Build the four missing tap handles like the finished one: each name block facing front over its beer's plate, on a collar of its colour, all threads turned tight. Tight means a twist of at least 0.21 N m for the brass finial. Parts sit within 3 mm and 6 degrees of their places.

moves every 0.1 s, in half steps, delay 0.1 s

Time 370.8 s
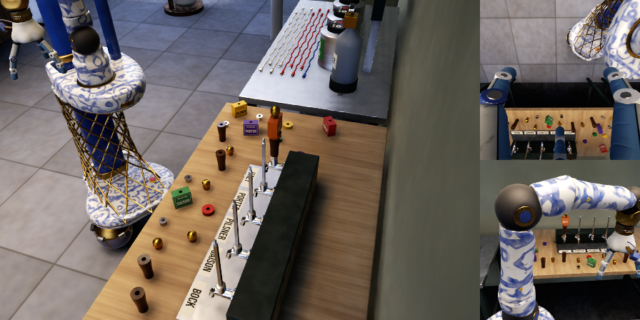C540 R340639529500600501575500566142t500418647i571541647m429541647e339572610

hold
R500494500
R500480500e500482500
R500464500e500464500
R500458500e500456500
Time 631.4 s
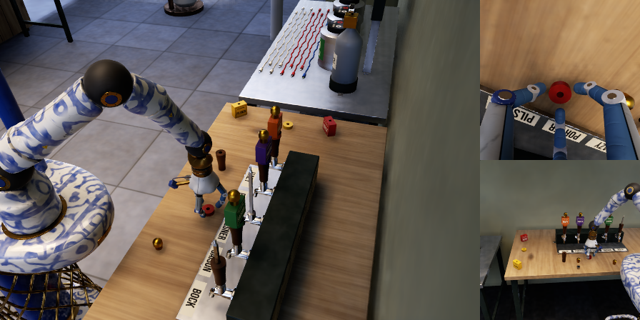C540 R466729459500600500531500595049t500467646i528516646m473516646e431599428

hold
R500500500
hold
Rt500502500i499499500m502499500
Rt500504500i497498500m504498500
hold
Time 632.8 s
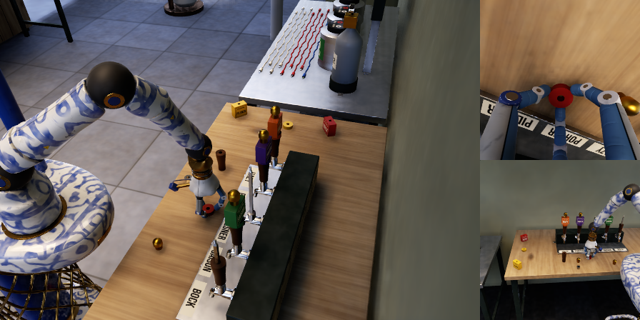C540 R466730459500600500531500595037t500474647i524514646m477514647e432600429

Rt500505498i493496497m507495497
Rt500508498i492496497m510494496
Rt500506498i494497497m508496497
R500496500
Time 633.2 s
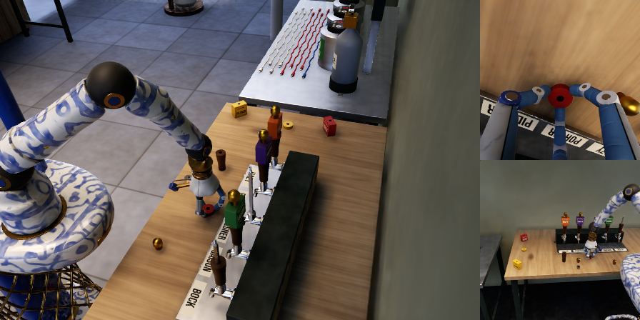C540 R466730459500600500531500595035t500475646i522513646m478513646e432600429

R501480498
R500458496m507495497
R502436481
R506422463
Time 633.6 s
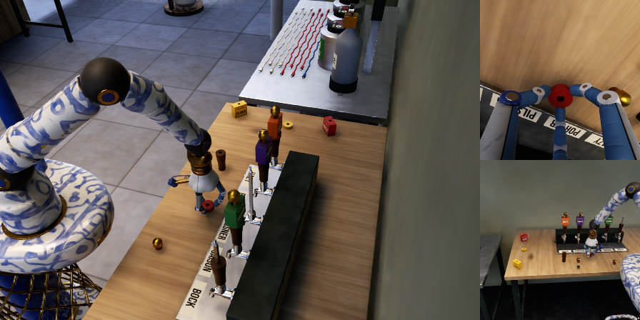C540 R466724458500600500531500595035t500475646i523513646m478513646e430597427

R510416451i493497498m508494497
R511416448502500501500t500506498i491496497m509494496
R510418445t500507498i490496497m510493496
R509418444
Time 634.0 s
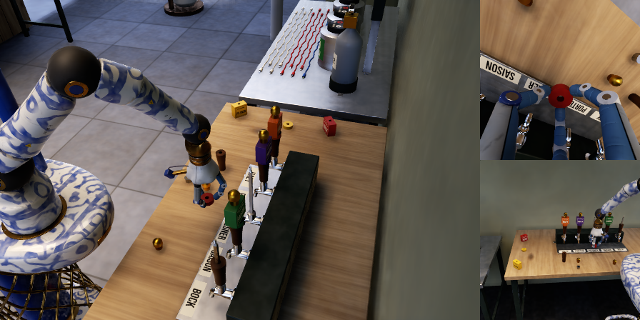C540 R469705448501600501531499595035t500475646i522513646m478513646e421586417

R510418445i491496497
R510418445t500507497
R510418445
R512418446
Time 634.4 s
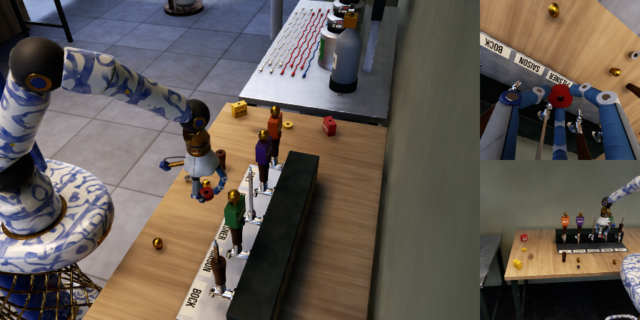C540 R471687435500600501531499595035t500475646i522513646m478513646e410578410

R512420446
R510420445
R510418445
R510418445
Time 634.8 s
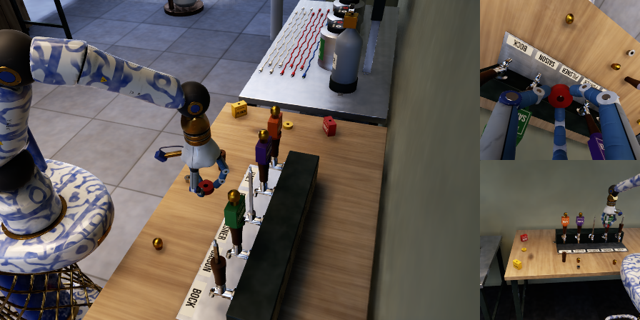C540 R473668423500600501531499595035t500475646i522513646m478513646e401573406

R510420445
R512422442
R514440432
R516464419
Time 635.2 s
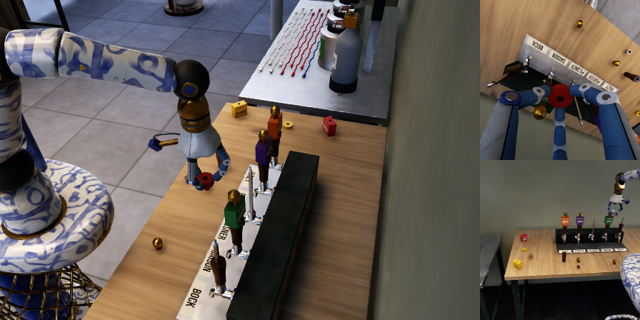C540 R476651411500600501531499595035t500475646i522513646m478513646e396571404

R518488409
R520508406
R520518406498500499500
R518522411
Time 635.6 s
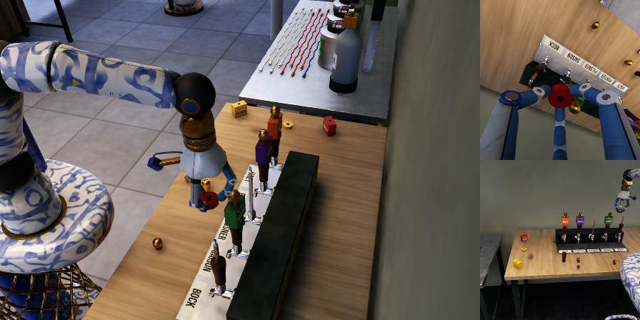C540 R480649391500600501531499595035t500475646i522513646m478513646e399574398

R513518431
R509514453
R504506478
Rm511494496
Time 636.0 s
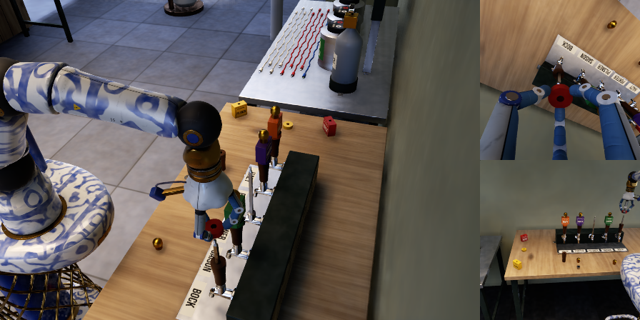C540 R482653377500600501531499595035t500475646i522513646m478513646e403578391

R500500500
hold
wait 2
R500514500
R500528500
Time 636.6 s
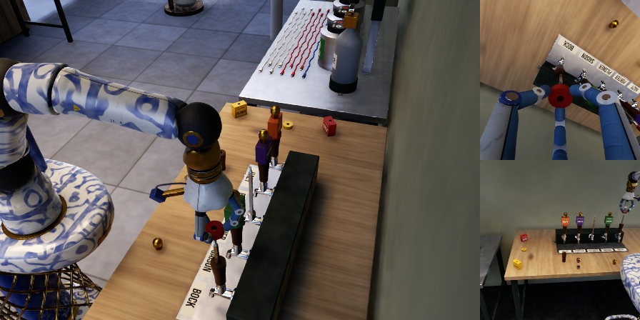C540 R483653377500600500531500595035t500475646i522513646m478513646e403578391

R500530500
R500526500
R500526500
R500526500
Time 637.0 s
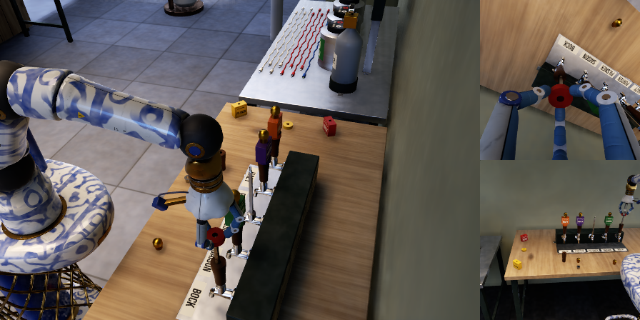C540 R483659377500600500531500595035t500475646i522513646m478513646e404579390

R500528500e502506490
R497532501e505508489
R500540500e508508493
R500546500e511510492
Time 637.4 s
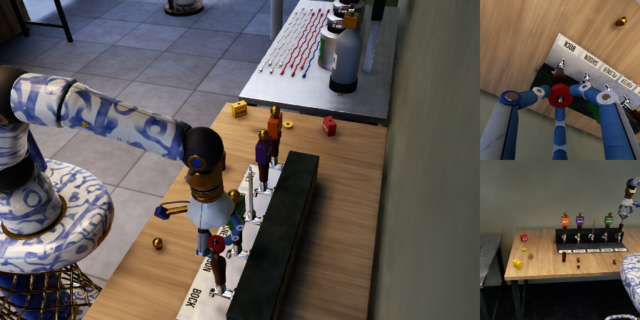C540 R482666377500600500531500595035t500475646i522513646m478513646e405581388

R500544500
R500538500
R500528500
R500520500t500505498i493497497m508495496
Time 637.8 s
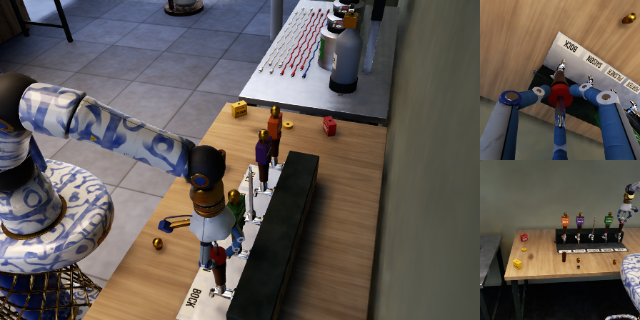C540 R482676377500600501531499595035t500475646i522513646m478513646e408583387

R500512500t500502499i498499499m503498499
Rt500499500i501500500m499500500
Rt500499500i501501500m499501500
Rt500498500i501501500m498501500
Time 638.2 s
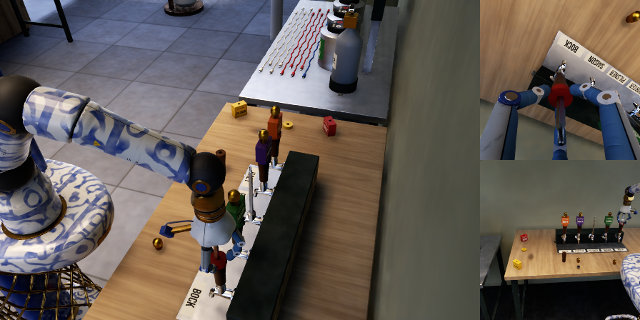C540 R482679377500600500531500595037t500474646i524513646m477513646e408584386

Rt500498500i502502500m498501500
Rt500497500i503502500m497502500
Rm497502500
Rt500497500
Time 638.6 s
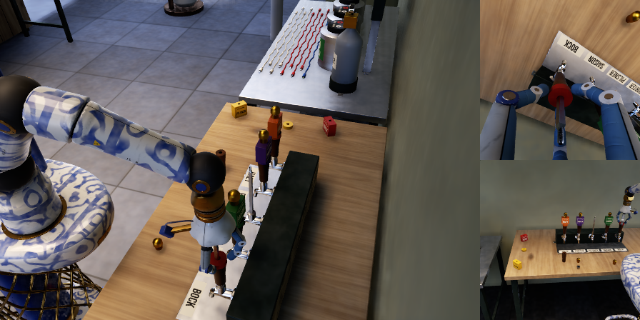C540 R482679377500600500531500595043t500471646i526515646m475515646e408584386

Ri501501500
Rm499500500
hold
hold
Rt500496500i503502500m497502500
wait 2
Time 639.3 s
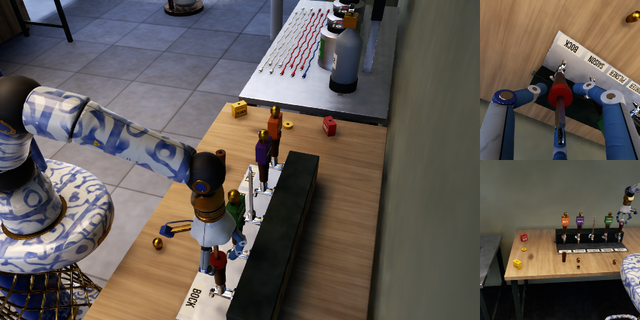C540 R482679377500600500531500595050t500467646i528516646m471516647e408584386

hold
R500488500
R500468500
R500442500
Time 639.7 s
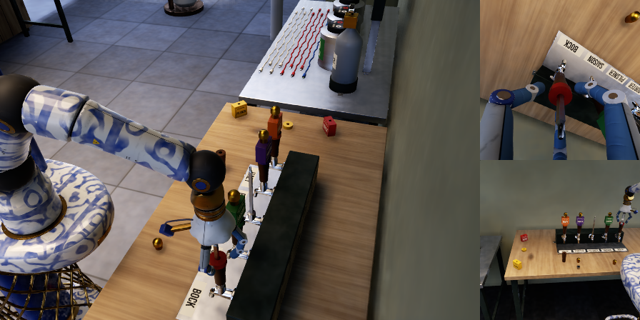C540 R482677377500600501531499595054t500465646i530517646m470518647e408583387

R498418499
R495410511
R491416533
R484432557
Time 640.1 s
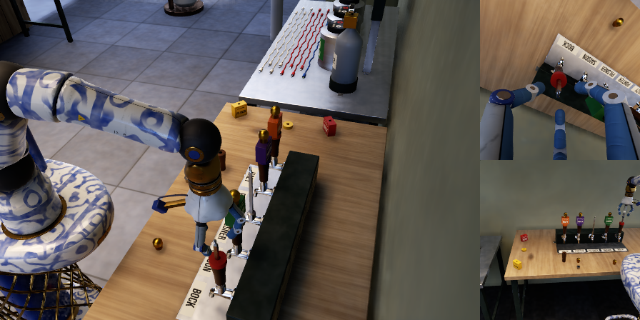C540 R481657380501600500531500595054t500465646i530517646m470518647e402577391

R475450577
R472466588
R471480595
R472500593i499499500m502499500
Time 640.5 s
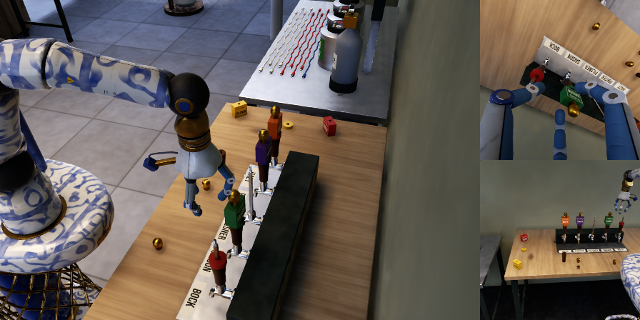C540 R476649399501600500532500595054t500465646i530517646m470518647e395571401

R474528589t500504499i494497498m506496498
R473548585t500500501i499499500m501499500
R475554581t500504500i495497499m505497499
R476556579t500500501i502501501m498501501
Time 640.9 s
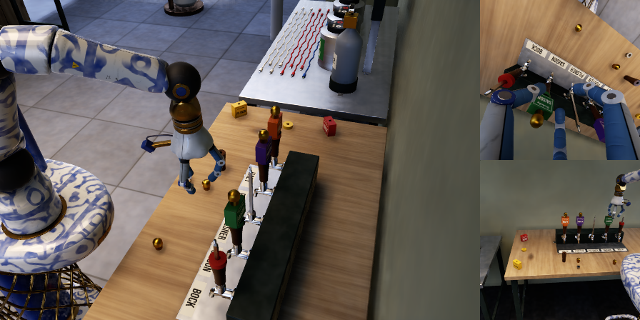C540 R470656416500600500532500595048t500466646i527516645m473516646e393569406

R476558579i502501501
R474558578
R475558577
R477558578i500500501
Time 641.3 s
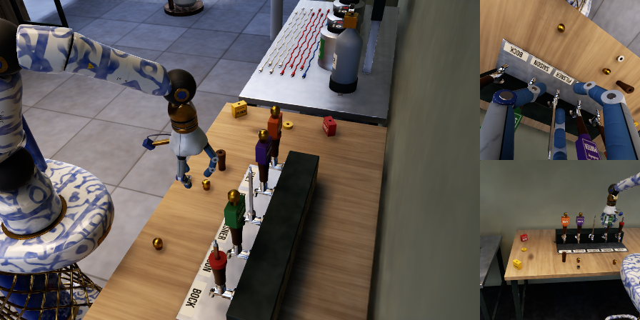C540 R465669433500600500531500595050t500467647i529516646m472516646e395569410

R476558579
R476558579t500501500i499500500m501500500
R475558577
R474558578i499499499
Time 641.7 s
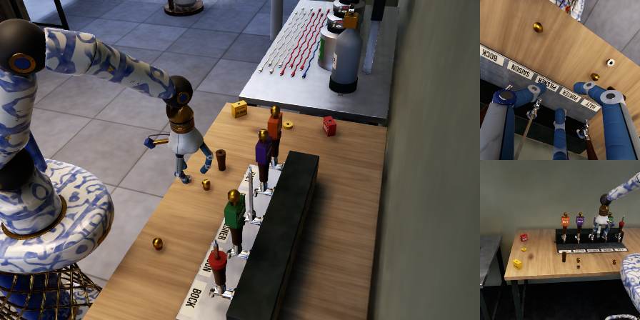C540 R459682451500600500531500595050t500467647i528517647m472516646e402572415

R476558579
R476558579t500501500
R474558578m500499500
R475558577t500502500i498499500m502498500
